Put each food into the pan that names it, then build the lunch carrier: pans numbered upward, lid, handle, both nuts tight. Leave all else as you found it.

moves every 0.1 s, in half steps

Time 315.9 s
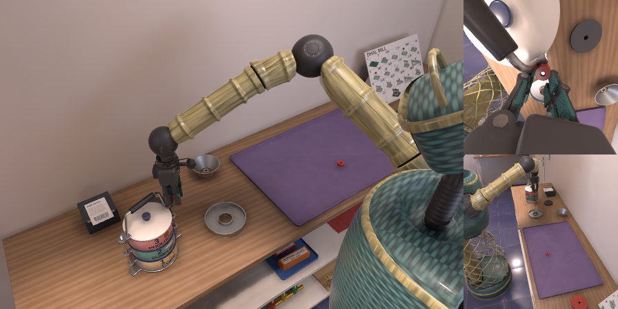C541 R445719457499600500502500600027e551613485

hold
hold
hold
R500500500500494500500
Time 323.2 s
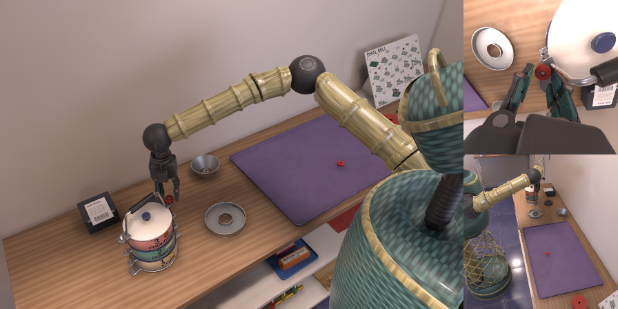C541 R440720461501600500401500488033e551634496

R499500497502486501500e499504502
hold
R503500499500516500500
R509500499500556500500
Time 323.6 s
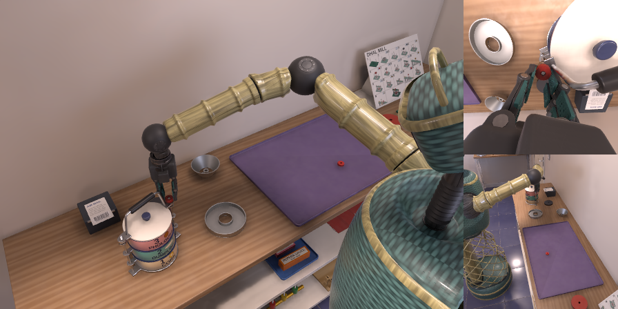C541 R440720461500600500402500483026e551634496

R514500496500590500500e509468493
R517500495500600500500e508466490
R515500493500602500500e507462486
R514500490500602500500e502460482
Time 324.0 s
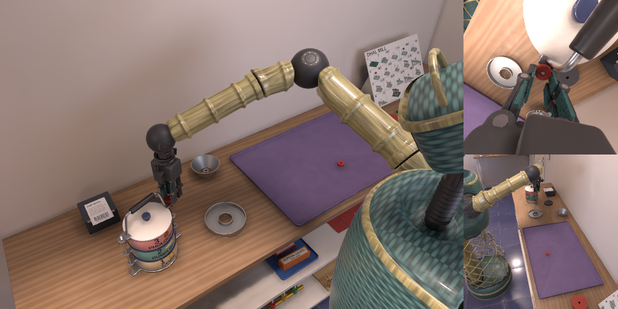C541 R443720461500600500416500555026e552626494

R511500487501602498500e498458476
R510500484501602498500e495456471
R508500484501604498500e493456466
R505500485501592498511e492462468
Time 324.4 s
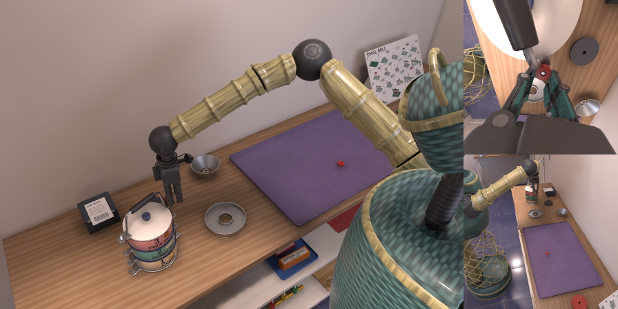C541 R445720458500600500479500598026e552617488

R503500491501552498500
R502500494500516500500
R500498500500502500500
R499498502500488500500
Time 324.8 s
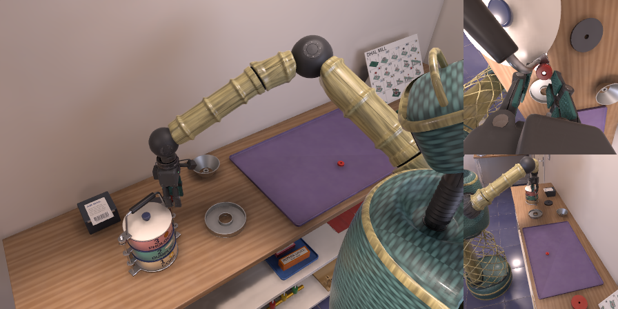C541 R445720457500600500503500600037e551614485

R498500506500450500500
R498500512500416500500e508540532
R497500516500404500500e508548537
R493500513498414499463e503540527
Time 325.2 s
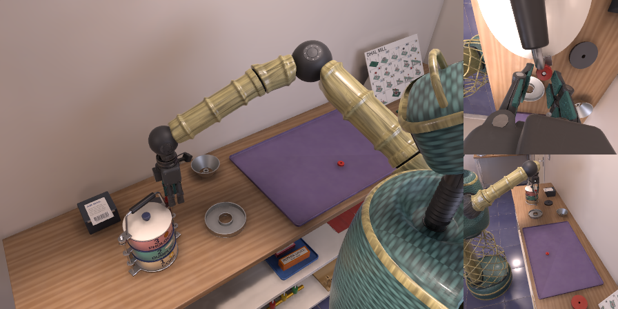C541 R445720459500600500451500587037e552621491

R494500506500450500500
hold
hold
R502500494500514500500
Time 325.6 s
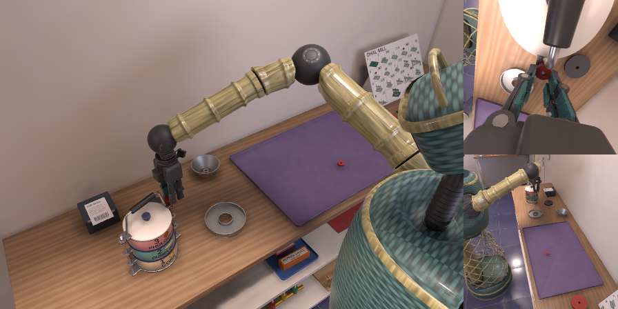C541 R444720460500600500433500575025e552623492

R505500491500550500500
R507500486500584500500e497468478
R506500483500596500500e495464473
R503500484500586500500e492466469
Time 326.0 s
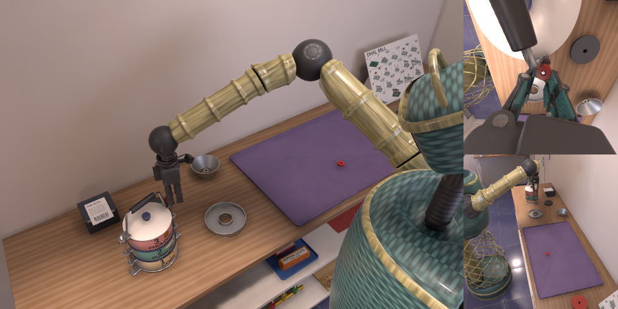C541 R445720458500600500480500598025e552617488

R501500490500550500500e494480481
hold
hold
R501500498500500500517
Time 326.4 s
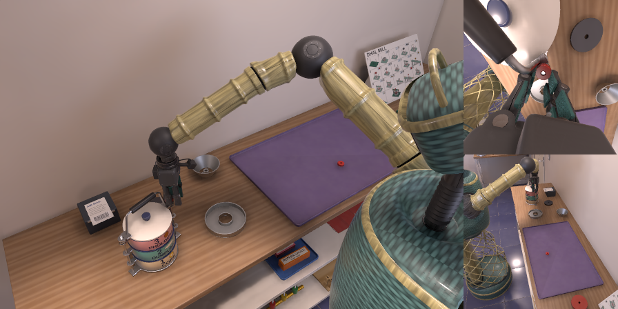C541 R445720457500600500502500600025e551614486

hold
hold
hold
hold
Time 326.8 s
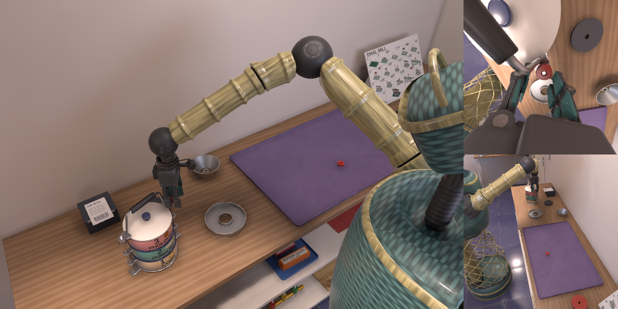C541 R445720457500600500502500600042e551614486

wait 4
R498500499
hold
R499500497
hold
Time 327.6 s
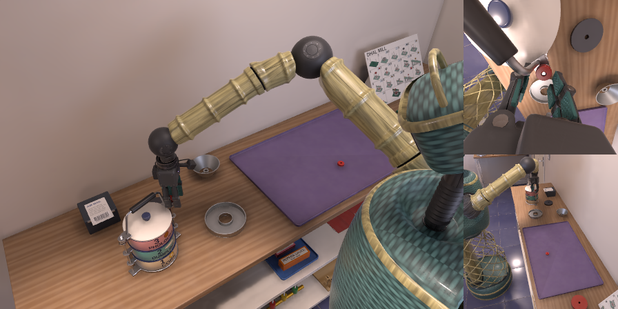C541 R445720457500600500502500600042e551615485

hold
R502482501
R509464505
R536454519500496500500
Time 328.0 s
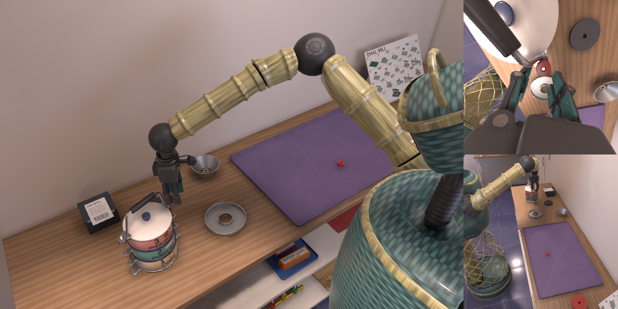C541 R446715457500600500502500600042e552612485

R565460533500494500500e566468536
R589484548500492500500e582478550
R603512557500490500500e588488557
R606528559501488498500e588496557
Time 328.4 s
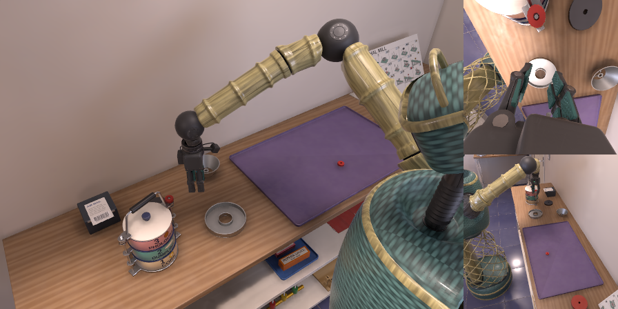C541 R466713468499600500495500600042e570607495

R603528556499490497500e588498552
R605528556499490497500e591502549
R605528558500490500500e594504546
R606530559500490500500e595508542
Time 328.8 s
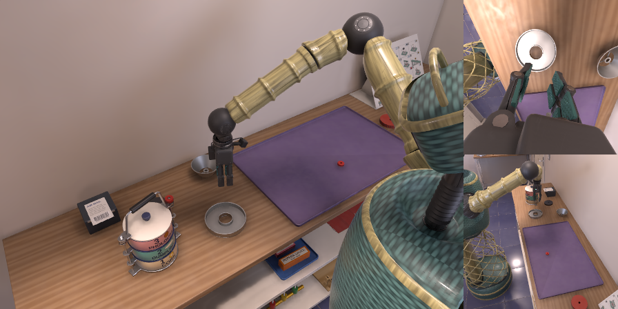C541 R489720481499600500487500599042e590607506

R607530557501490498500e599510539
R605530556501490498500e598514535
R603528556501490498500e599516531
R605528556501488498500e603520528
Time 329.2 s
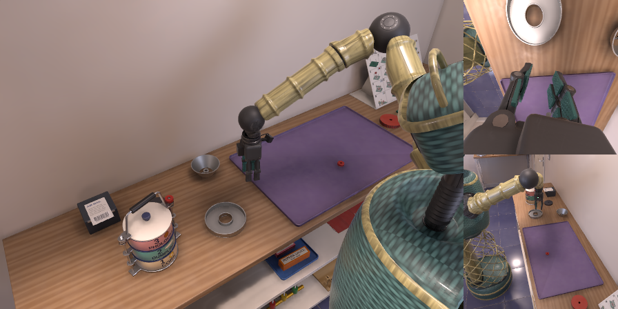C541 R513726493499600500479500598042e612610514

R605530556501488498500e604522524
R605530556501490498500e605524520
R605528556501490498500e607526515
R605528558501490498500e609530511
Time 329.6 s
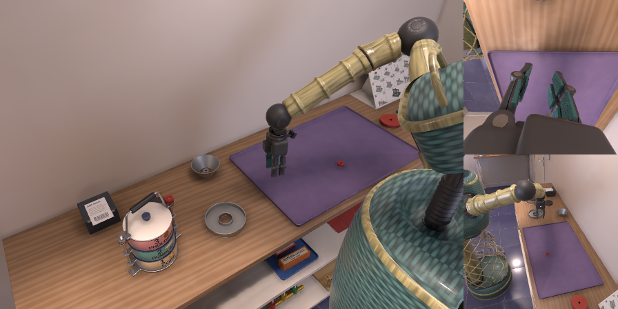C541 R536733506499600500471500596042e637616519

R605528558501490498500e611534505
R605528558501490498500e614536500
R603528556501490498500e612540495
R603528556501490498500e610544490
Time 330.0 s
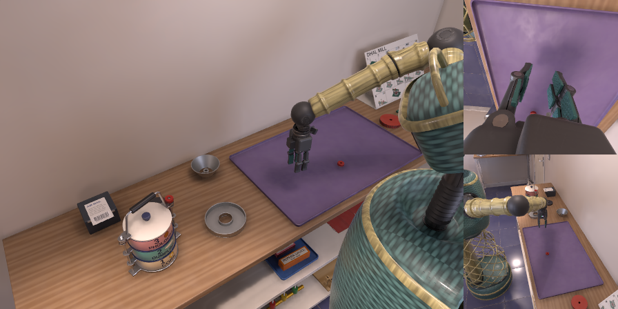C541 R559740518499600500464500593042e662624519

R605528558501490498500e612548484
R605530558501490498500e612550478
R605528558501490498500e607556472
R605528558501490498500e607562468
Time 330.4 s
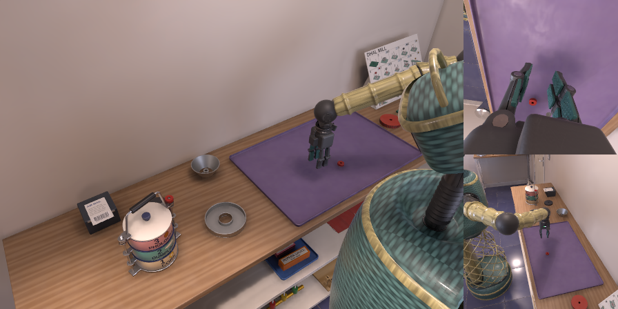C541 R583746531499600499456500590042e687637514

R603528557501490498500e602566464
R596526553501490498500
R585522547503492499500
R561516537503494499500
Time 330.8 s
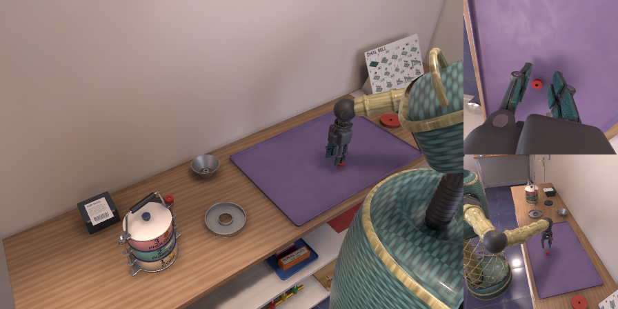C541 R603752541499600500450500587042e708652505

R541510523
R519502513
R505498504
hold
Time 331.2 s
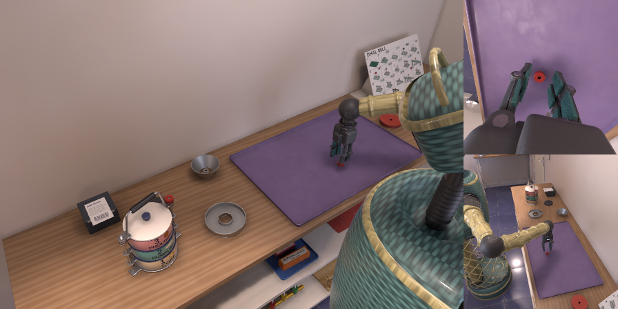C541 R607753544499600500450500586042e713657503

hold
hold
R498500499
hold
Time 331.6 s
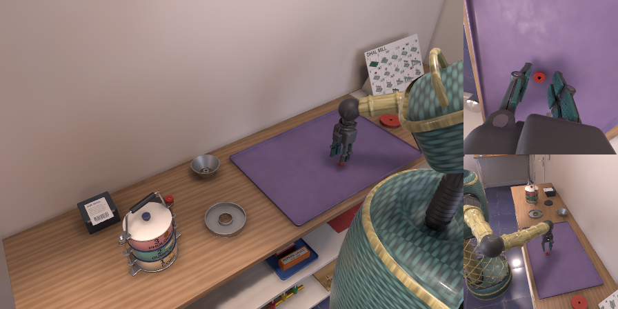C541 R606753544500600500450500586042e712656503

hold
hold
hold
R500510500
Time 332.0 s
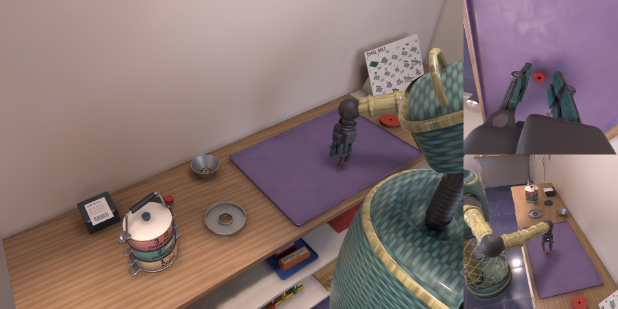C541 R606753544500600500450500586042e712656503

R499524502
R497536501e483496511
R498542499e483500513
R498536499
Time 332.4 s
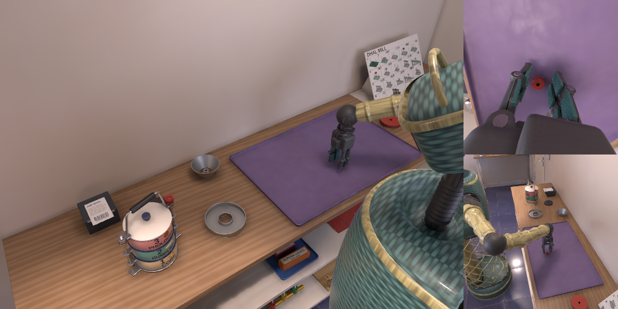C541 R606762544500600500450500586042e709655505

R500524500
R500512500
hold
hold
R501500498500500500460
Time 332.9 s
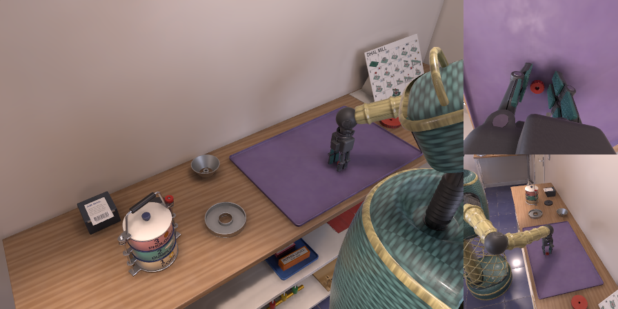C541 R606764544500600500450500586042e708655506

R499500497500500500460
R499498497500500500460
R499498497500500500472
hold
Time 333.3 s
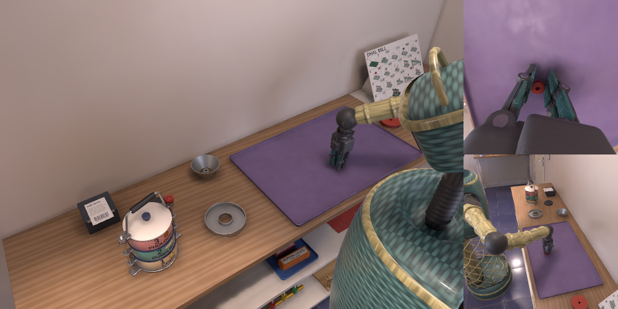C541 R606764544500600500450500586027e708655506

R500500500
hold
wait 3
R493486495500498500500
R485472488
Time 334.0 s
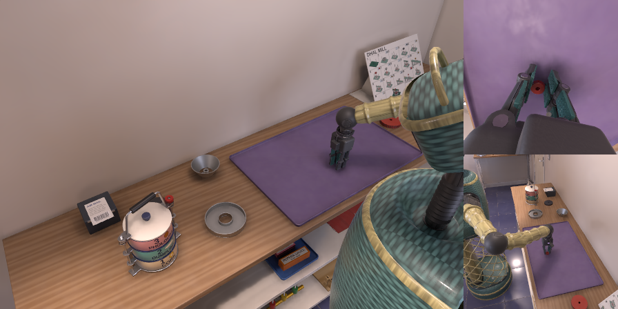C541 R605762544500600500449500586027e708655506

R464464475500494500500
R444464461500490500500
R421466447501488498500e432446531
R410470436500486500500e420444533
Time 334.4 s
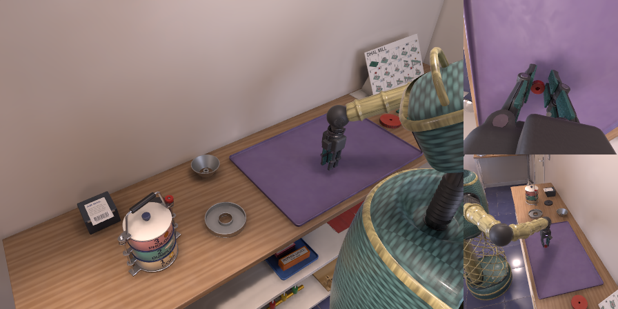C541 R592755534500600501443500582027e699646510

R404470430498486499500e407444535
R402470429497486501500e404444532
R401472431499484502500e399448528
R399472431499484502500e394454524
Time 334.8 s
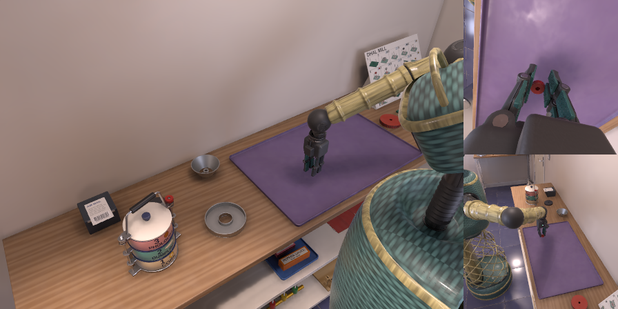C541 R571749520501600501434500575027e677633517

R399470431499484502500e391456519
R399470431499484502500e391460515
R401470431499484502500e391462508
R401472431497486501500e391466504
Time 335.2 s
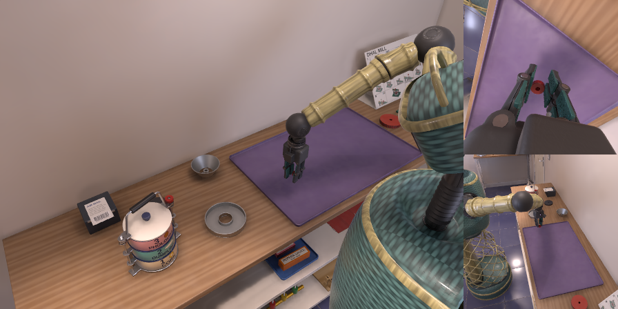C541 R549743504500600501425500566027e653624521

R401472433497486501500e392472500
R401470433499484502500e391474496
R401470431499484502500e393476490
R401470431499486502500e393480485
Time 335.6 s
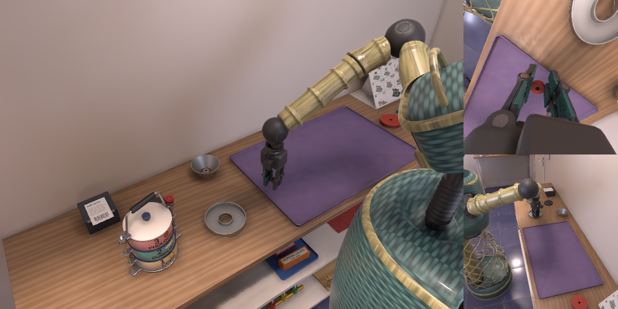C541 R527737489500600500418500557027e628617520

R401470433499486502500e394484482
R401472433499484502500e395486478
R399472432499484502500e397490474
R401470433499484502500e401492469
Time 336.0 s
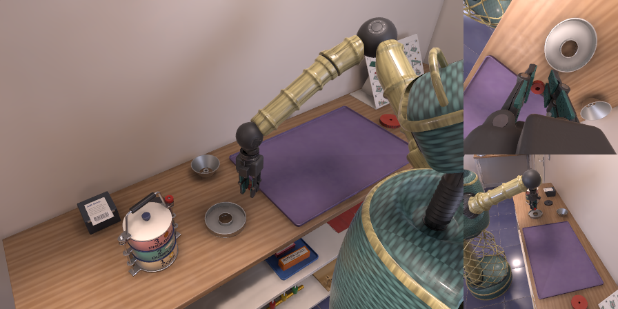C541 R505730475500600500412500547027e604614515

R401470431500484500500e403496468
R403472432500486500500e404498464
R401472431499486502500e408500461
R401472431499484502500e411502458
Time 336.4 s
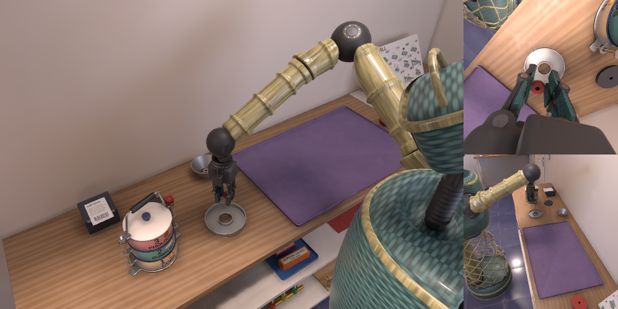C541 R484724460501600500407501537027e583613507

R403472432499484502500e412506456
R403472432499486502500e415508453
R401472431499486502500e416508449
R403472434499484502500e416512445
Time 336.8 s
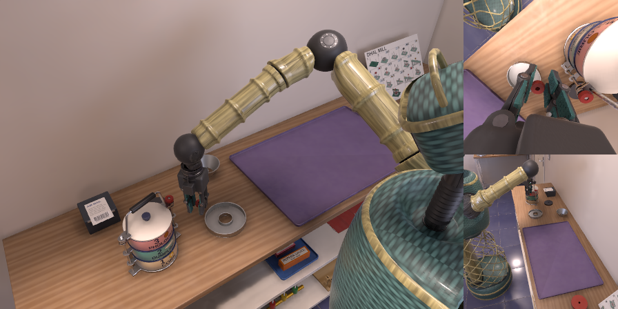C541 R462718445501600500403501526027e563615496

R403472432499484502500e418514444
R403474432501484503500e419518440
R401472431501484503500e421518434
R401472431499486502500e423522430
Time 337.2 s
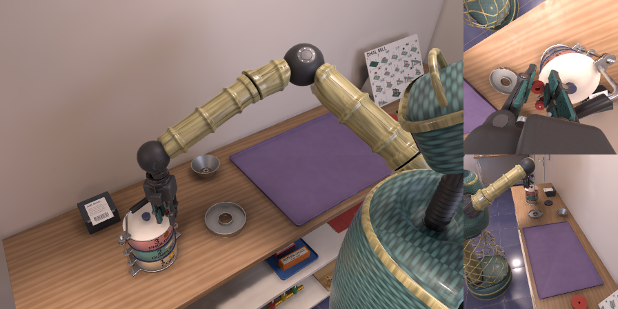C541 R441712430501600500401501514027e545618482

R403472434499486502500e424524427
R403474434501484503500e426526421
R403476432501484503500e428530415
R408484436501486503500e432536417
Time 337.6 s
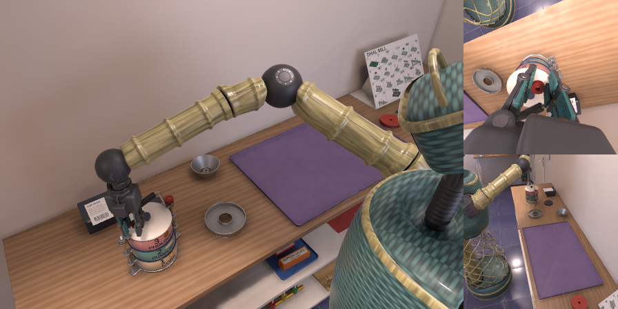C541 R420706415501600500400501503027e529625465

R423504447501488503500
R442524460501492503500
R469534480499496502500
R489530496
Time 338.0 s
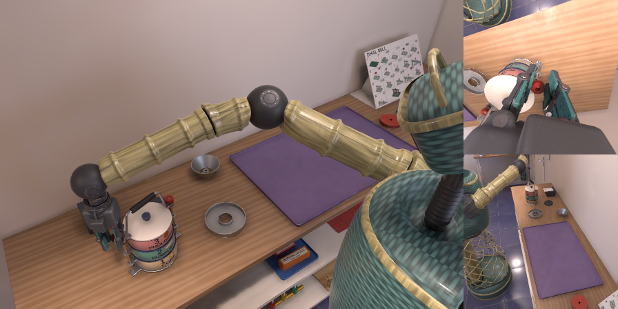C541 R409711407501600500400501497027e518633452

R499518504
hold
R502500501
hold
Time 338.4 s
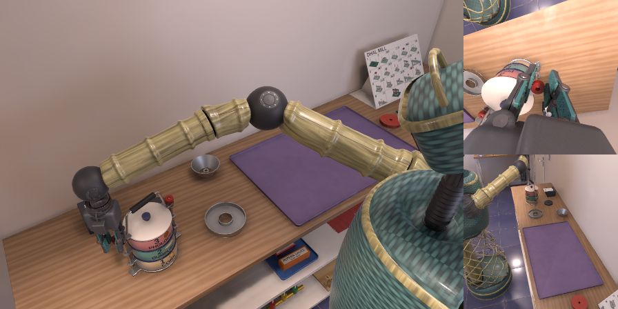C541 R409713407500600499400500497027e518634452

hold
hold
R501500503
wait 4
R499498497
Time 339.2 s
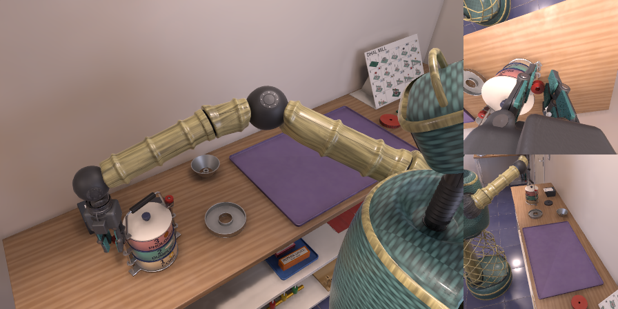C541 R409713408500600500400500497027e518634452

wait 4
R502500501
R502500501
hold
hold
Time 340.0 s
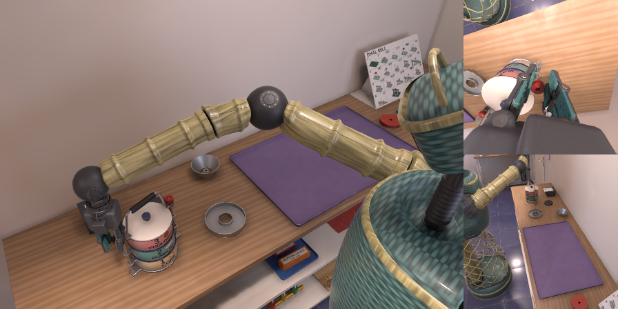C541 R409713408500600500400500497027e518634452

R500502517
R501504534
R502510537
R503514529e504512518
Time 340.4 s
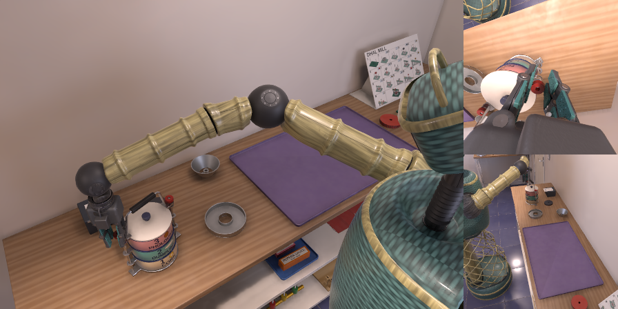C541 R409714413500600499400500497027e519634455

R499512515502510501500e499510508
R497508503502520501500
R496506499500524500500
R496506499500526500500
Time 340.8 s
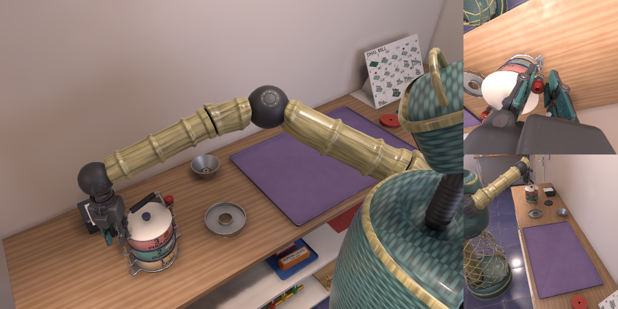C541 R409716415500600500400500509027e519635456

R495506502500528500500
R497504503500526500500
R497502501500524500500
R497504501500522500500
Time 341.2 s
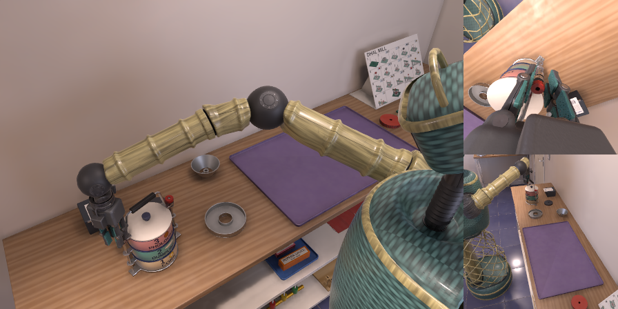C541 R408717415500600500404500529027e519634454

R497502501500514500500
hold
hold
R497502501502514501500e499502497
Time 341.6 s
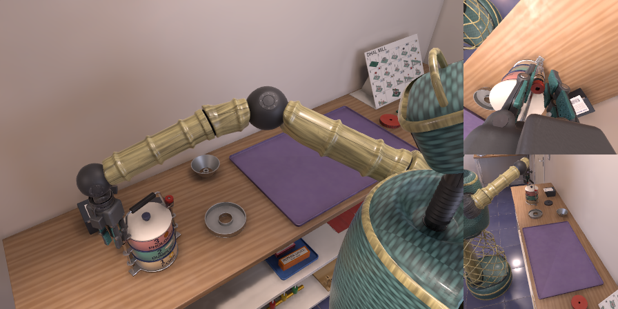C541 R407717416500600500406500535027e518634453

R497506503503528499500
R497508503501532498500
R495506502500532500500
R497504503499530502500
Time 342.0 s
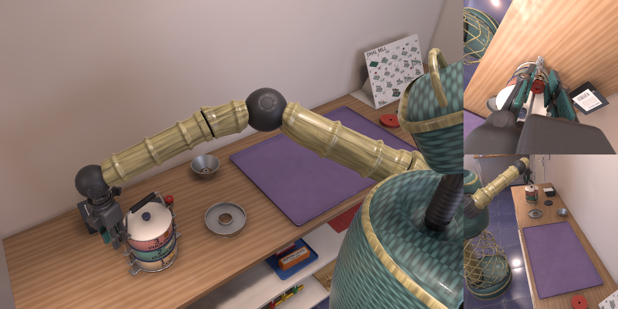C541 R406718416500600500416500555026e518634451

R496506505500532500500
R495506507500546500500e499502497
R495506509500558500500e499518510
R495506509500562500500e497518508
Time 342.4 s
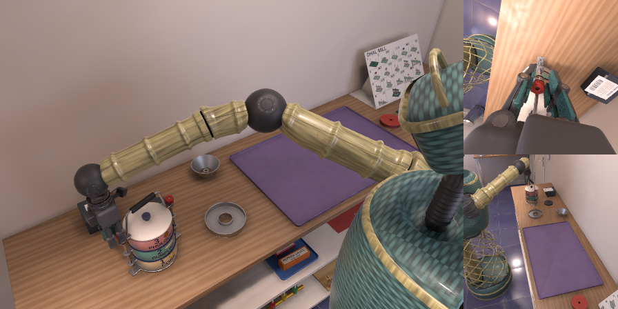C541 R405718417500600500439500579026e517635451

R496506511500562500500e498504499
R496506511502562501500e500494494
R499506510502558501500e500498500
R499506508500536500500e501504504
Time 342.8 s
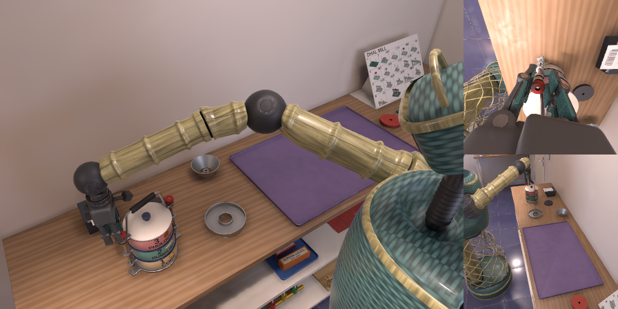C541 R404718419500600500476500597026e517635451

Re501504504
R499506502502502501500
hold
hold
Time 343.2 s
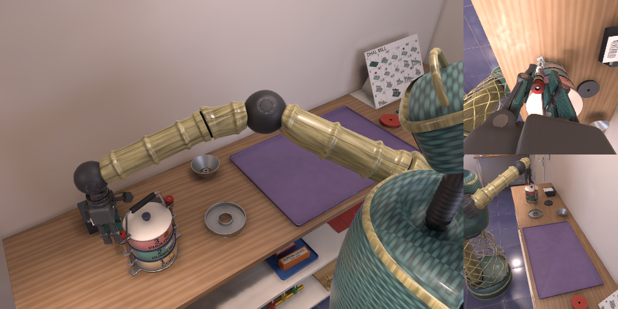C541 R404718419500600500487500599026e517635451

R499506502500500500510
hold
hold
hold
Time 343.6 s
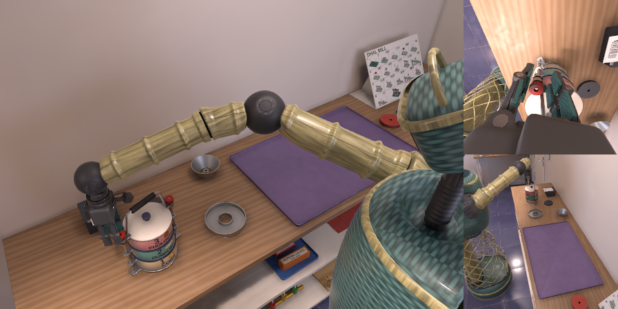C541 R404719420500600500487500599037e517636451

R503498497502492501500
R503498491500454500500
R505498487500414500500e502516513
R507498486499396502500e503518520
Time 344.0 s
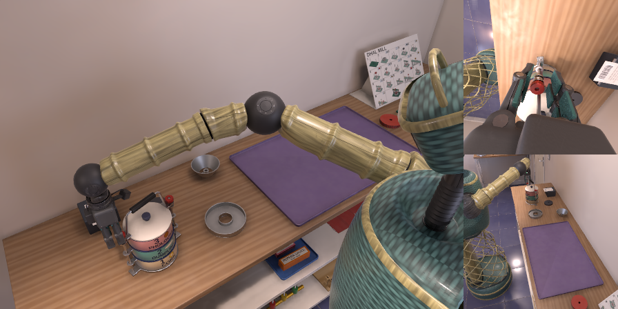C541 R405719418500600500446500584037e517637452

R511498487497394501500e505516523
R514496490500394500500e505512521
R515498493500394500500e505512521
R517500495500392500500e506518525
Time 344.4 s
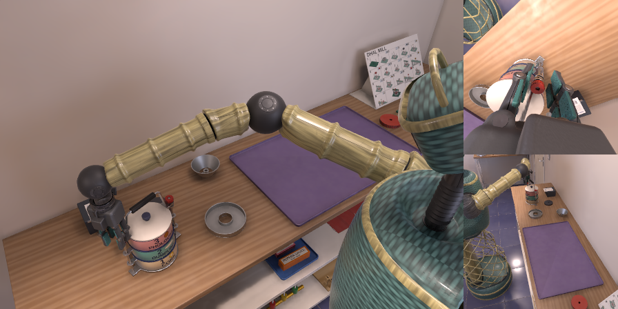C541 R408718416500600500402500519037e518640457

R515498501500402500463e508518526
R510500501500438500500e504508514
R504500499
hold
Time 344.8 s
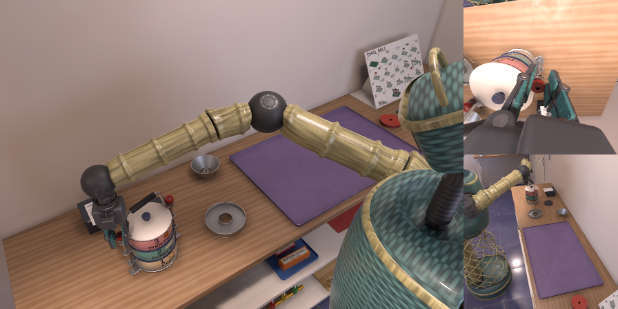C541 R410718416500600500402500482026e519642460

R498500499500508500500
R492500499500546500500
R487500500500586500500e492492480
R484500503500604500500e490488475
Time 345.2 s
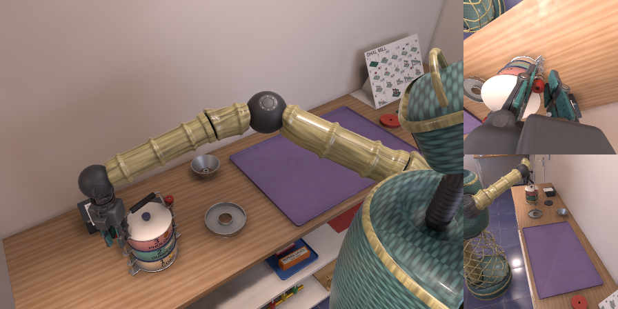C541 R408718416500600500403500525026e519641458

R483500505500610500500e492486474
R484500509500612500500e492488476
R487500512500612500500e495484479
R490500516500610500500e496482482
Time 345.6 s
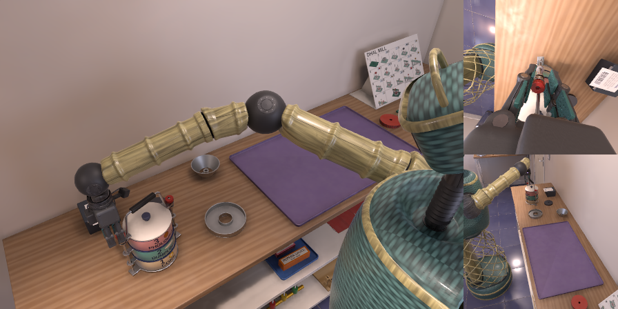C541 R405718418500600500455500589026e517637453

R492500516500606500500e497484484
R495500513500586500510e498486487
R497500508500544500500e500492494
hold
